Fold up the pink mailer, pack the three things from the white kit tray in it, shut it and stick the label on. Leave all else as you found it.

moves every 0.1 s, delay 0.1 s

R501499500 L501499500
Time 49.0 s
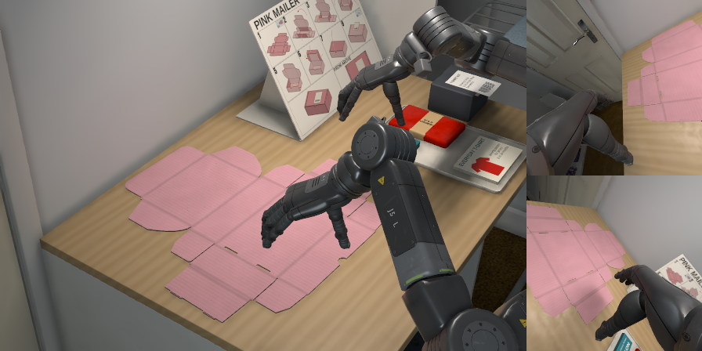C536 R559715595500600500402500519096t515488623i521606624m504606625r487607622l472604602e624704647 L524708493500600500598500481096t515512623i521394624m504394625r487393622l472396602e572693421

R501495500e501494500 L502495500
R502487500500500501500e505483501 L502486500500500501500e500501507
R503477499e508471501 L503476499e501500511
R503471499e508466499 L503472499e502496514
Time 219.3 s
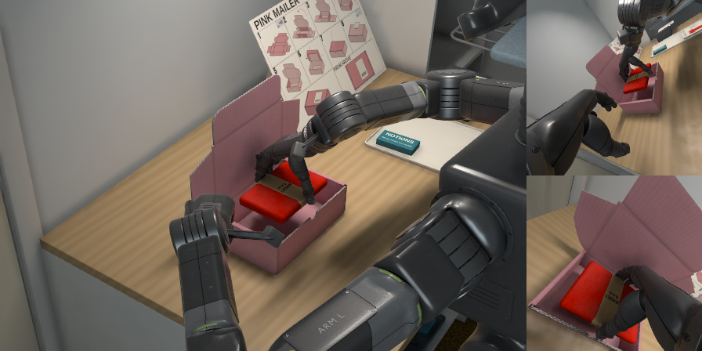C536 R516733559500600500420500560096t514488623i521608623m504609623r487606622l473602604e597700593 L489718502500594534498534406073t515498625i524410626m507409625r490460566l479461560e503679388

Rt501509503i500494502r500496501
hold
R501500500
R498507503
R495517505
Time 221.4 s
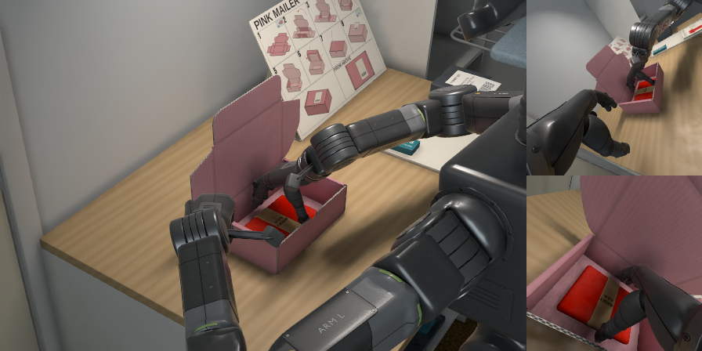C536 R514749561500600500420500560096t515486622i521609623m504607623r487608621l473602604e600708591 L489718502500594534498534406073t515498625i524410626m507409625r490460566l479461560e503679388

R507459499t500493496i500504497m500507497r500507496l499509494e496480508
R516462500l499509494
R531472509
R544486520500499500500t500499499r501501499l499505496
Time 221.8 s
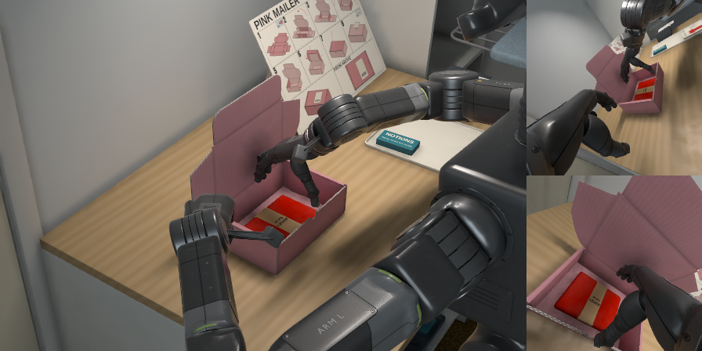C536 R518734561500600500420500559096t515480619i521613619m504614621r487614617l472609599e599701594 L489718502501594534498534406073t515498625i524410626m507409625r490460566l479461560e503679388

R552495527i500501500
R553496527e558493519 L502498500500500500500
R552495526e560489516
R552495527e564487513
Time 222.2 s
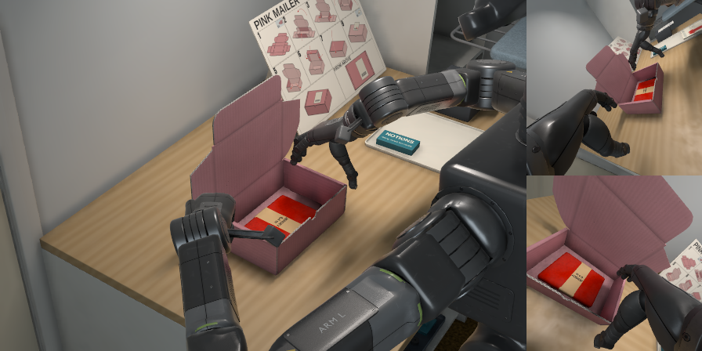C536 R537731571500600500419499559096t515480618i521614619m504614620r488615617l472610599e618699602 L489717502501594534498534406073t515498625i524410626m507409625r490460566l479461560e503679388

R552496527499499499500 L501500500
R551496528
R549495530500499500500
R547496533
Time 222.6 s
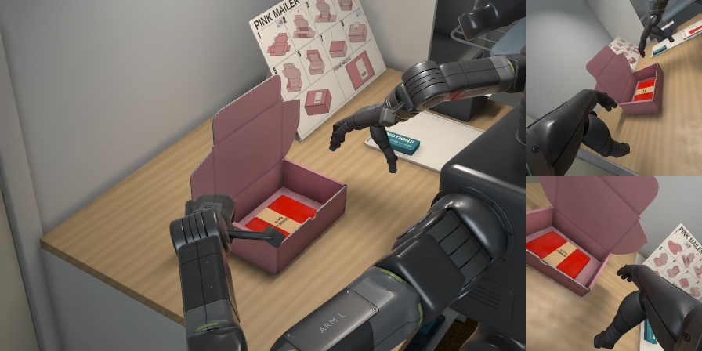C536 R557730583500600500419500558096t515480618i521614619m504614620r488615617l472610599e644693606 L489718502501594534498534406073t515498625i524410626m507409625r490460566l479461560e503679388

R547497534
R549499535
R551501532
R554502529500499500500
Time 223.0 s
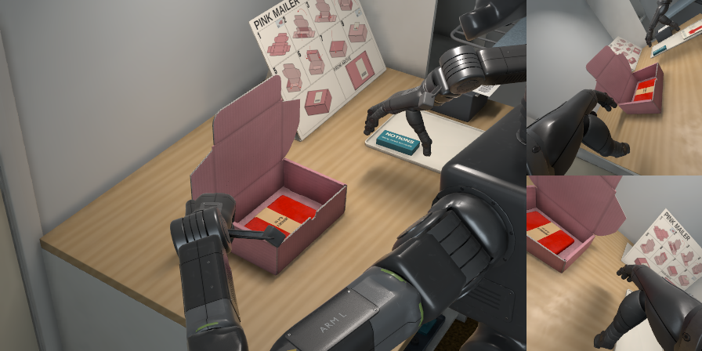C536 R576729596500600500418500558096t515480618i521614619m504614620r488615617l472610599e671683601 L490718502501594534498534406073t515498625i524410626m507409625r490460566l479461560e503679388

R556502523
R556503519
R554503519e536463459
R553503522
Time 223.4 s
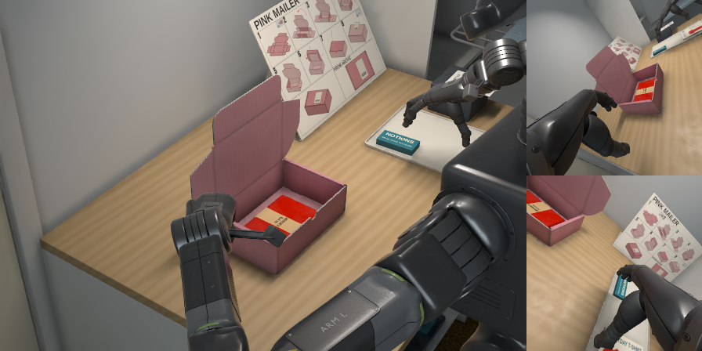C536 R598730605500600500418500557096t515480618i521614619m504614620r488615617l472610599e693666586 L490717502501594534498534406073t515498625i524410626m507409625r490460566l479461560e503679388

R551503525
R551504527
R551503528500499499500e510478475
R547502526e509488479
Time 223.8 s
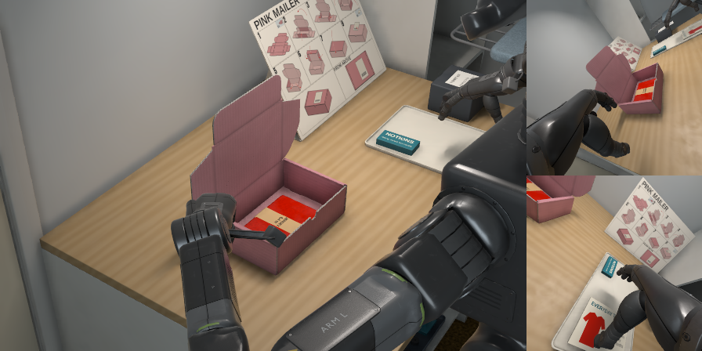C536 R619732615499600500418500557096t515480618i521614619m504614620r488615617l472610598e702653572 L490717502501594534498534406073t515498625i524410626m507409625r490460566l479461560e503679388

R531501518500499500500e506495487
R512500507
R501500501
hold
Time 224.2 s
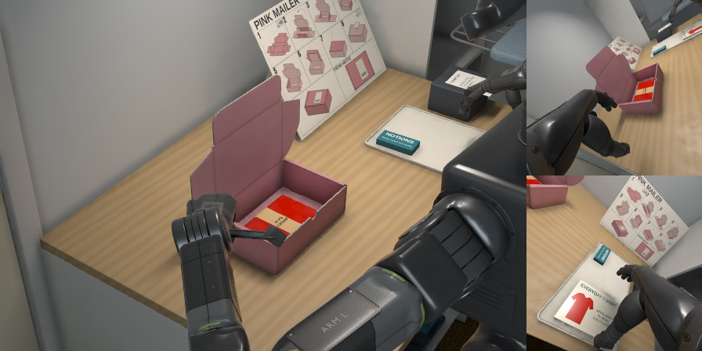C536 R629732621499600500417500556096t515480618i521614619m504614620r488615617l472610598e705650566 L490717502500594534498534406073t515498625i524410626m507409625r490460566l479461560e503679388

hold
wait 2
R497500500
hold
hold
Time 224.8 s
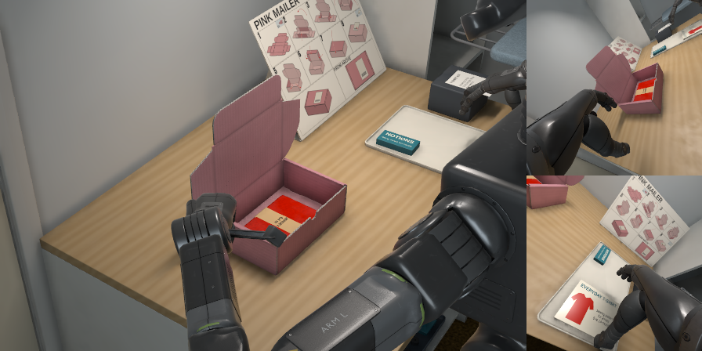C536 R629733621500600500417500556096t515480618i521614619m504614620r488615617l472610598e705650567 L490717502500594534498534406073t515498625i524410626m507409625r490460566l479461560e503679388

hold
R497518503502500502500
R495537506503500504500
R493547507503501505500
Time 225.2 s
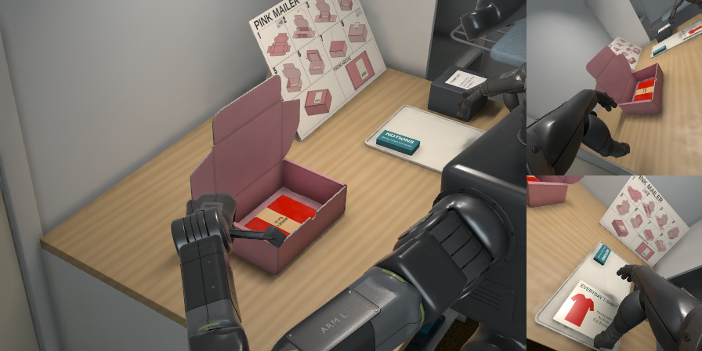C536 R628737622498600501417497556096t515480618i521614619m504614620r488615617l472610598e704651568 L490717502500594534498534406073t515498625i524410626m507409625r490460566l479461560e503679388

R494543507503501505500
R496534503502500503500
R497526501
R494514504
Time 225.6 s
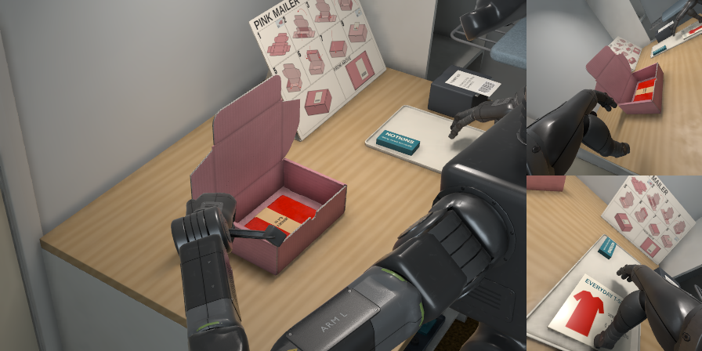C536 R626753624492600504418491556096t515480618i521614619m504614620r488615617l472610598e701658576 L490717502501594534498534406073t515498625i524410626m507409625r490460566l479461560e503679388

R490504508
R492497507
R497491504t500503501
R508485497498500497500t500503501e505488491
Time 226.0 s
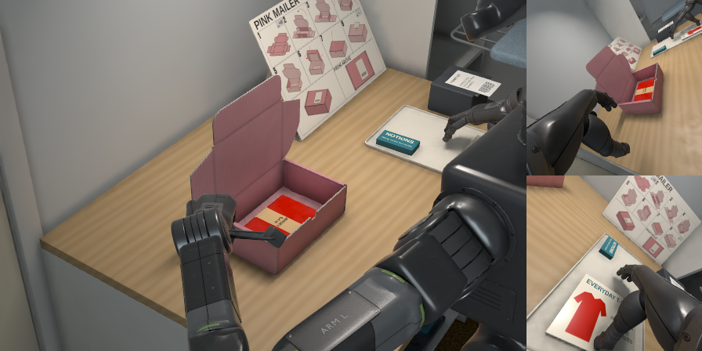C536 R623754626493600504418492556096t515479618i521614619m504614620r488615617l472610598e699661579 L490718502501594534498534406073t515498625i524410626m507409625r490460566l479461560e503679388

R515482490496500493500t500501500
R512487490496500494500
Rt500499500
hold
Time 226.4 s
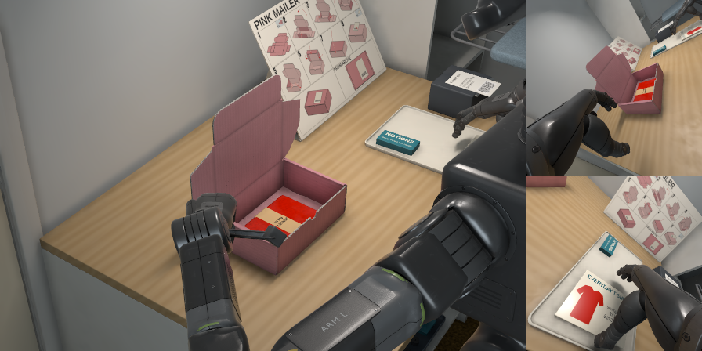C536 R628749623500600500417500556096t515480618i521614619m504614620r488615617l472610598e701656575 L490717502500594534498534406073t515498625i524410626m507409625r490460566l479461560e503679388

hold
R502508498
R505517496
R505522497
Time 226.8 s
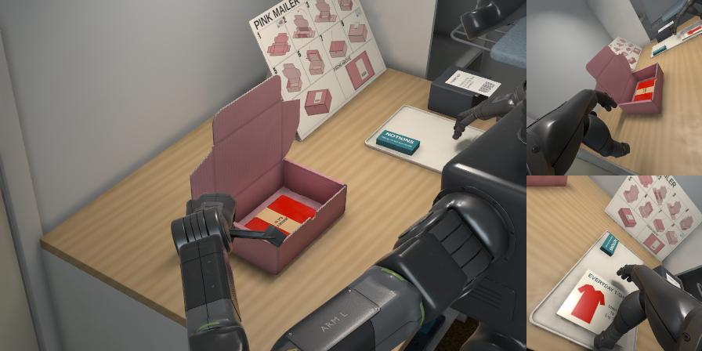C536 R629751622500600500417500556096t515479618i521614619m504614620r488615617l472610598e701656575 L490717502501594534498534406073t515498625i524410626m507409625r490460566l479461560e503679388

R502520499
R500513500
hold
Ri500497502m500498502r500499501l500493505
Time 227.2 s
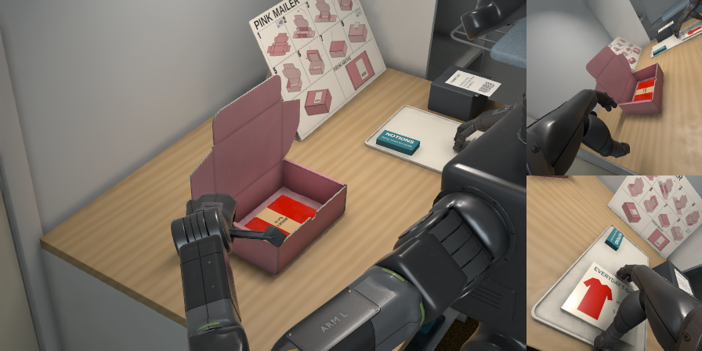C536 R629757622500600500417500556096t514478618i521614619m504614620r488615617l472610598e700659577 L490717502500594534498534406073t515498625i524410626m507409625r490460566l479461560e503679388

Ri500495503m500496503r500497503l500491506
Ri500495503m500495503r500496503
Ri500495503m500494503r500495503
Ri500495503m500493503r500494503l500496502
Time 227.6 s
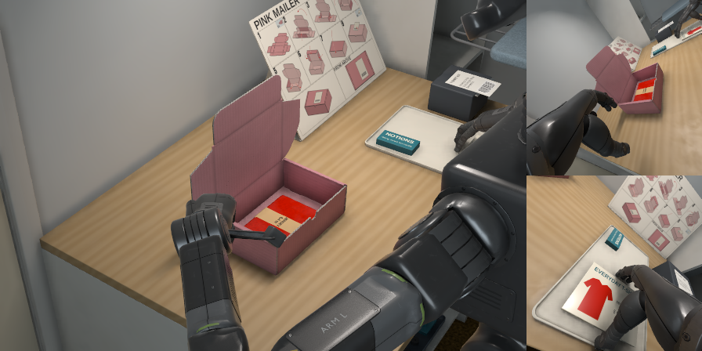C536 R629757622500600500417500556096t514478618i521610622m504614622r488612619l472602604e700659578 L490717502501594534498534406073t515498625i524410626m507409625r490460566l479461560e503679388

Ri500494503m500492503r500494502
Ri500494502r500495501
Rm500491502r500495500l500498501
Ri500501500r500495500
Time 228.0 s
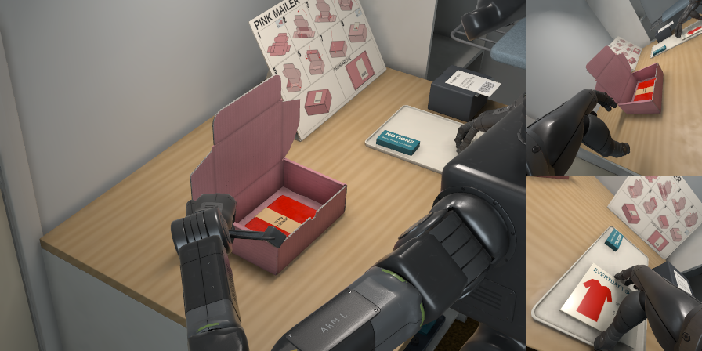C536 R629757622499600501417499556096t514478618i521603625m504612624r488604622l472598606e700659577 L490717502501594534498534406073t515498625i524410626m507409625r490460566l479461560e503679388

Rr500495500
Rr499495500l500497501
Rr499495500
Rr500495500
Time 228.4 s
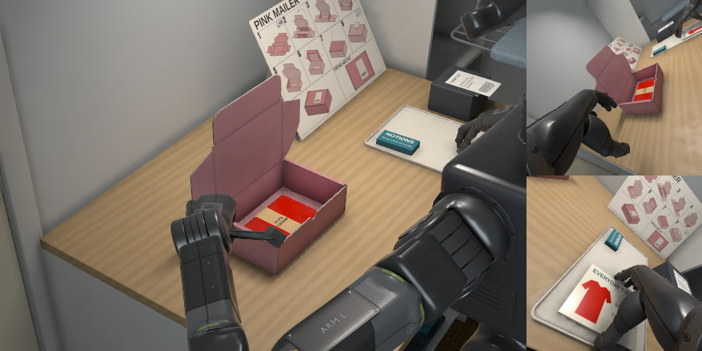C536 R629757622499600501417499556096t514478618i521603625m504610624r487598622l473595607e700659577 L490717502501594534498534406073t515498625i524410626m507409625r490460566l479461560e503679388

Rt501505502i500499500m500498500r500504500l499506497
Rt501512504i500495501m500496500
Rt501519506i500491502m500494501
Rt501521506i500491503m500493502
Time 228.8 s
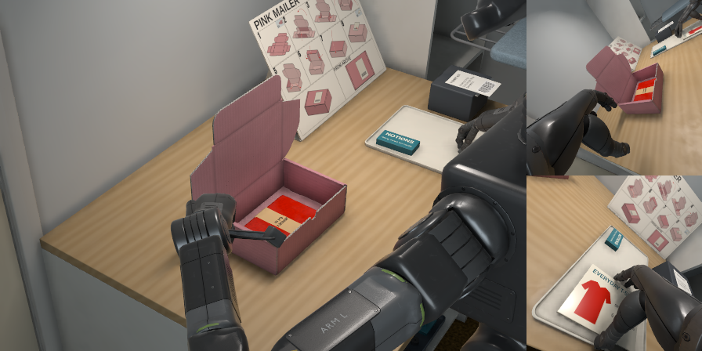C536 R630756622500600500417500556096t514480619i521600626m504608623r487601622l472600604e700659577 L490717502501594534498534406073t515498625i524410626m507409625r490460566l479461560e503679388

Rt501520505
R499504501
R499500501
R499494501
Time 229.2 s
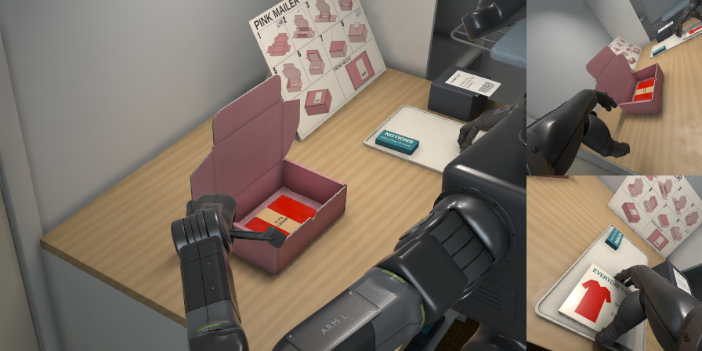C536 R630756622500600500418501557096t514485621i521600626m504606625r487601622l472600604e700658577 L490717502501594534498534406073t515498625i524410626m507409625r490460566l479461560e503679388

R499483502
R499472501t500512502i499484503m500495501r500496501l500499501
R500464500t500516504i500485499m500488500l501495503
R499462499t500516503i500488498m500488500l501490505
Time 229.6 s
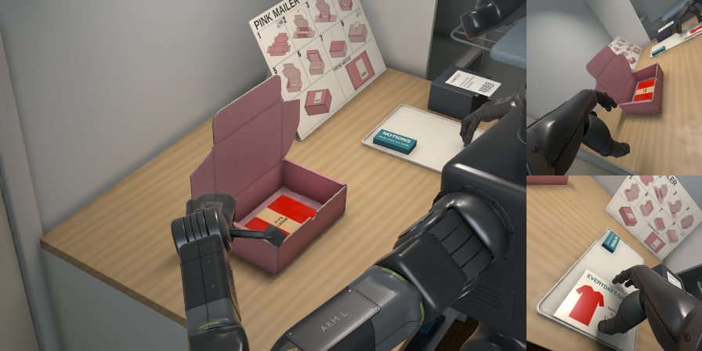C536 R629749622500600500417500556080t515500624i521589628m505601626r487600622l472600604e701655575 L490717502500594534498534406073t515498625i524410626m507409625r490460566l479461560e503679388

R499474500t500498500i500512498m499500500r500499499l500501499
R499489500t500491498i500511499m499500500r500497499l500501500
Ri500503499m500495500r500496499l500498501
Rt500497498i500499499m500496499r500495500l500489503
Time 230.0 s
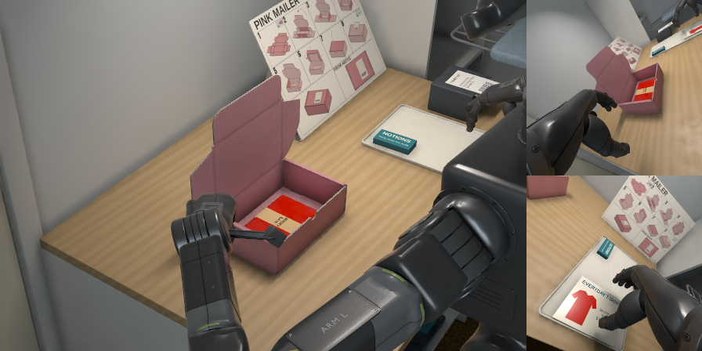C536 R630740622500600500417500556076t515502626i521593626m504594626r487596621l472597606e703651570 L490717502500594534498534406073t515498625i524410626m507409625r490460566l479461560e503679388

Rt500501499i500497500m500495500r500494500l500503499
R499499500t500503500i500496500m500495500r500494500l500503499
Rt500505500r500494500l500500501
Rt500505500i500496500m500495500r500494500l500497501
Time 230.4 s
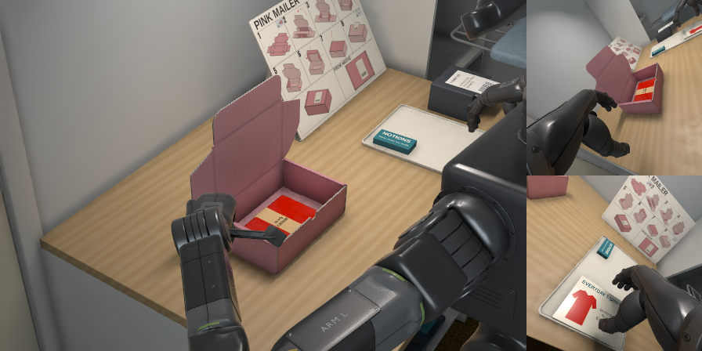C536 R630740622500600500417500556069t515503625i521587626m504587625r487589621l472596607e703651570 L490717502500594534498534406073t515498625i524410626m507409625r490460566l479461560e503679388

Rt500504500i500496500m500495500r500494500l500496501
Rt500504500i500496500m500495500r500495500l500494501
Rt500504500i500496500m500495500r500495500l500491501
Rt500504500i500495500m500495500r500495500l500493501
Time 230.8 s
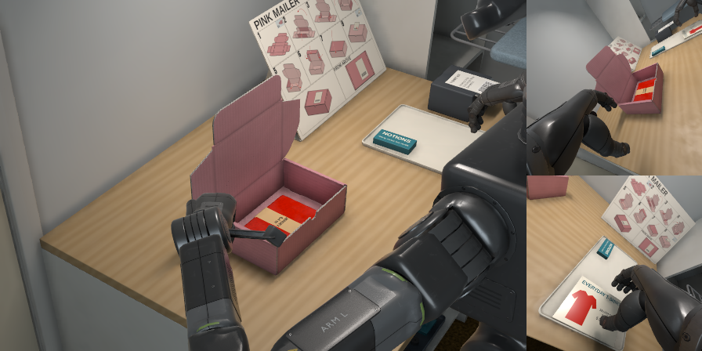C536 R630740622500600500417500556057t515509624i521582626m504580625r487582621l473586609e703651570 L490717502500594534498534406073t515498625i524410626m507409625r490460566l479461560e503679388

Rt500504500i500495500m500495500r500495500l500494500
Rt500504500i500495500m500495500r500495500l500495500
Rt500504500i500495500m500495500r500495500l500495500
Rt500505500i500495500m500495500r500495500l500495500
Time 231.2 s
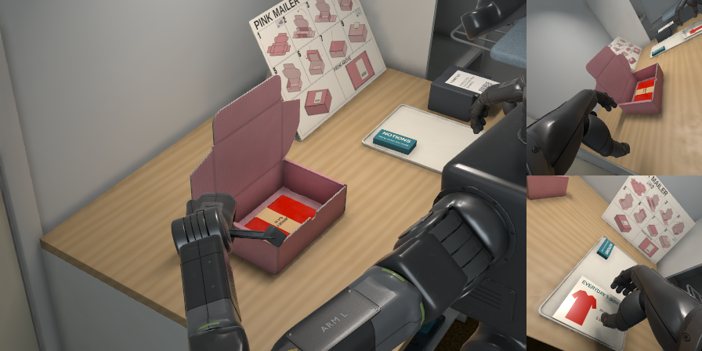C536 R630740622500600500417500556046t515513624i521576626m504574625r487575621l473579609e703651570 L490717502500594534498534406073t515498625i524410626m507409625r490460566l479461560e503679388

Rt500505500i500494500m500495500r500495500l500495500
Rt500505500i501494500m500495500r500495500l500495500
Rt500505500i501494500m500495500r500496500l500495500
Rt500505500i500494500m500495500r500496500l500495500
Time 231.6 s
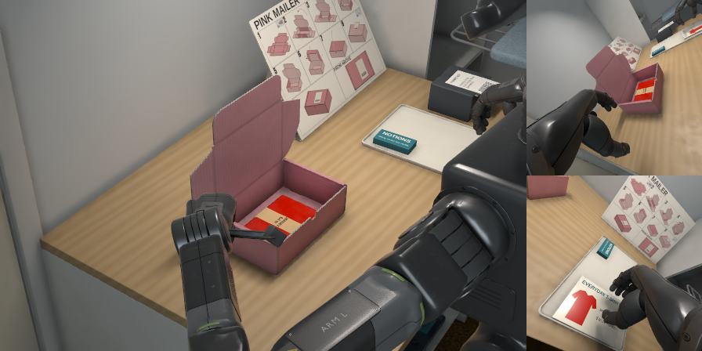C536 R630740622500600500417500556035t515518624i521569626m504568625r487570621l473573609e703651570 L490717502500594534498534406073t515498625i524410626m507409625r490460566l479461560e503679388

Rt500505500i500494500m500495500r500496500l500495500
Rt500505500i500494500m500495500r500496500l500495500
Rt500505500i500494500m500495500r500496500l500495500
Rt500505500i500494500m500495500r500496500l500495500
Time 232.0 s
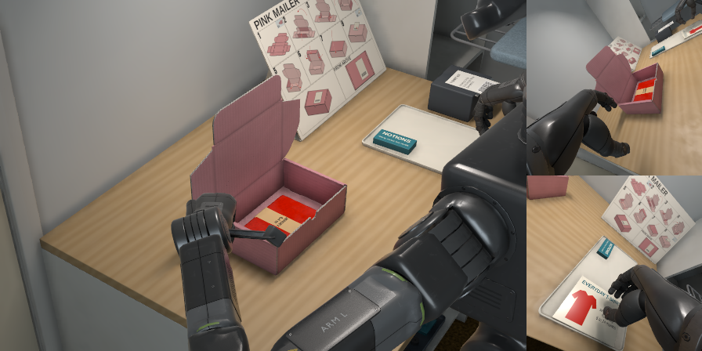C536 R630740622500600500417500556023t515524625i521562626m504562625r487565621l473567609e703651570 L490717502500594534498534406073t515498625i524410626m507409625r490460566l479461560e503679388

Rt500506500i500494500m500495500r500496500l500495500
Rt500506500i500493500m500495500r500496500l500495500
Rt499506500i500493500m500494500r500496500l500495500
Rt499506500m500494500r500495500l500495500
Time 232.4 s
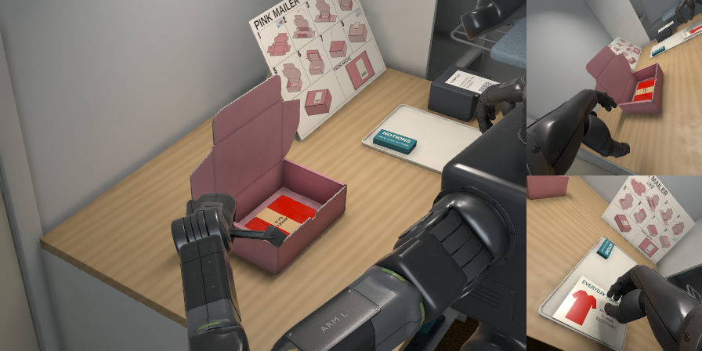C536 R630740622500600500417500556009t516531625i521554626m504556626r487560621l473561609e703651570 L490717502500594534498534406073t515498625i524410626m507409625r490460566l479461560e503679388

Rt500506500r500495500l500495500
R499501501t500500499i500510501m500507500r500502500l500504500
R498504501501500501500t500493500i500515500m500511500r500509500l500510500 L499500501
R497508501t500486500i500517500m500515500r500514500l500514500
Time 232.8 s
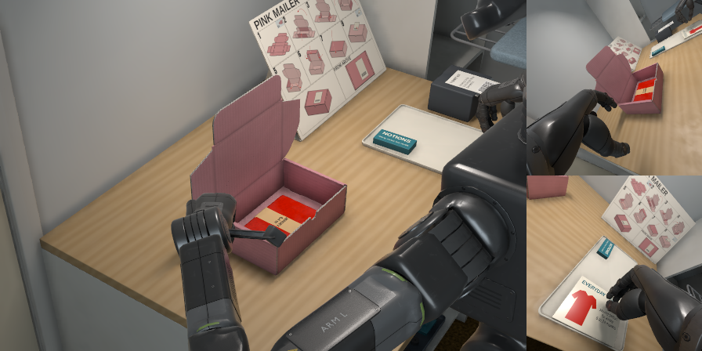C536 R629740622500600500417500556005t515536624i521555626m504555626r487558621l473559609e703651570 L490717502500594534498534406073t515498625i524410626m507409625r490460566l479461560e503679388

R497510502501500502500t500483500i500514499m500515499r500516500l500514500 L498500502
R496510502501500502500t500482500i500518500m500516500r500517500l500516500
R496510502502500502500t500482500i500520500m500518500r500513501l500520499
R496510502502500502500t500482500i500520500m500518501r500519500l500517498
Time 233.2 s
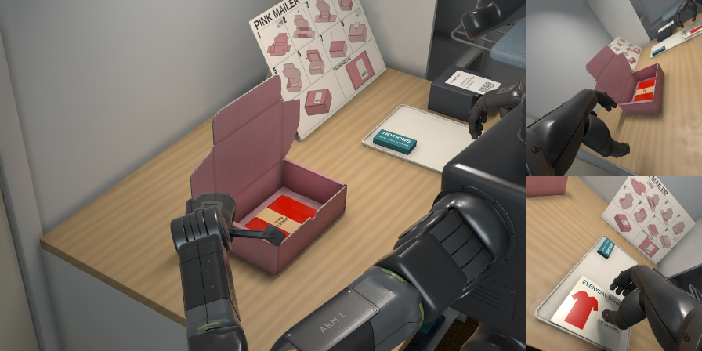C536 R628744623497600501417497556045t515516625i521577626m504575625r487578622l473579610e702652572 L489717503501594534498534406073t515498625i524410626m507409625r490460566l479461560e502679388

R497510502502500502500t500482500i500518499m500520500r500517500l500514497
R497510502501500502500t501484500i500514500m500521500r500518499l500512495
R496509502501500502500t500483496i500517496m500521497r500519497l499514493 L500500500
R497511502501500502500t500484493i500517493m500519494r500519494l499515491
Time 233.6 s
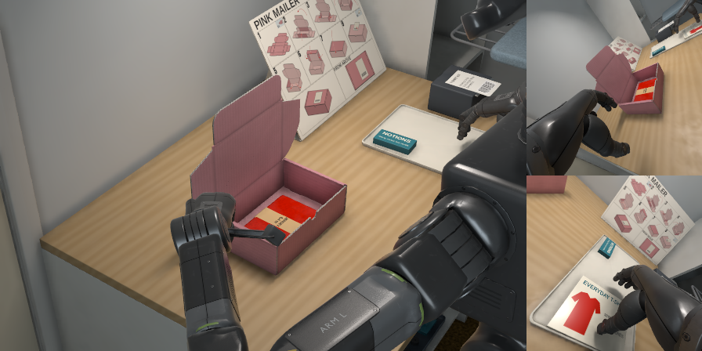C536 R627749623494600504418493556096t515491624i521604625m504604625r487603621l473601604e701655575 L489717503500594534498534406073t515498625i524410626m507409625r490460566l479461560e502679388

R498515501501500501500t500488494i500509495
R497518501i500507496l500506495
R493512504t500496498i500506496l500503497
R489504508t497498499i500506496
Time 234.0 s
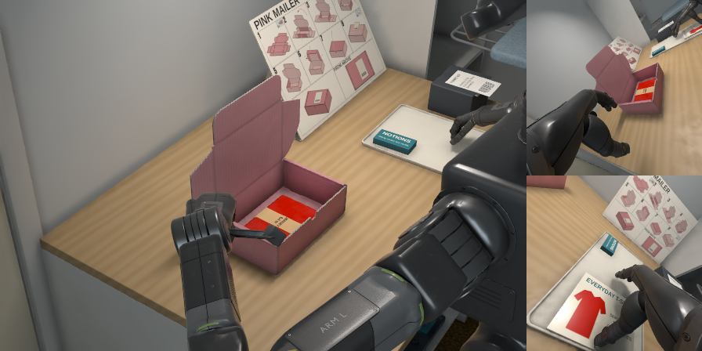C536 R626755624493600505418491556096t515478617i521609623m504616620r487616616l472611597e701659576 L490717503500594534498534406073t515498625i524410626m507409625r490460566l479461560e502679388

R488501509t500501500i500505496l500501499
R487501510t501503501
R487501511t503504501l500500501
R488499510
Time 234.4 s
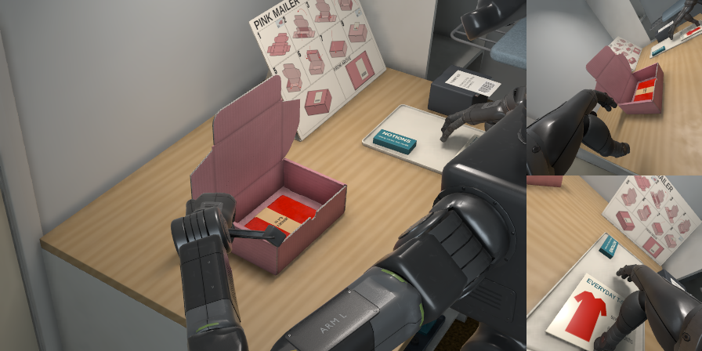C536 R621755627494600504418493556096t515476617i521614619m504616620r487616616l472613596e699662580 L490717503500594534498534406073t515498625i524410626m507409625r490460566l479461560e502679388

R493494506t504503500
R502488500500500499500
R514483491497500496500t500501500
R521484485496500494500t497499501
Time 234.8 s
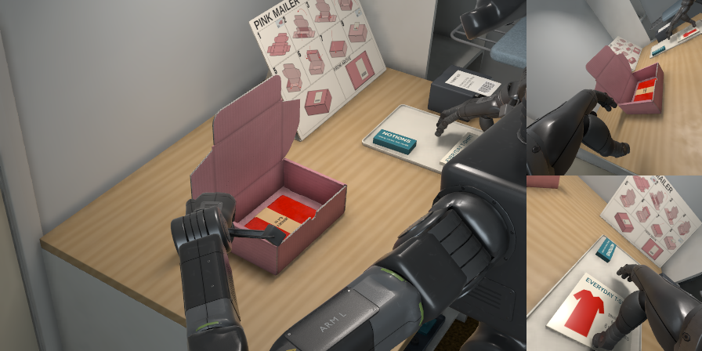C536 R620752628495600503418494556096t519480617i521615619m504616620r487616616l472613596e698663581 L490718503501594534498534406073t515498625i524410626m507409625r490460566l479461560e502679388

R515490488497500496500
Rt498499500
hold
hold
